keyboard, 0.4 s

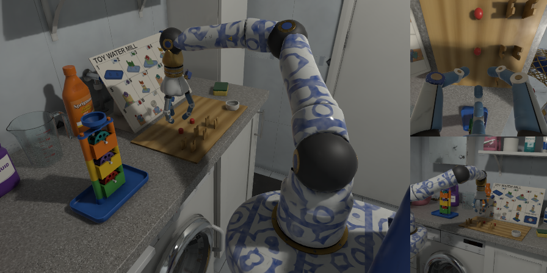R -108 463 864, -3 100 3, 56 4 -83, 39, tips 0 -28 146, 24 14 146, -24 14 146. Base. Camera 559, -1 54 84, 100 2 0

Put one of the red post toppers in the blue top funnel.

> d7 f14 w22 k2 e2 l2
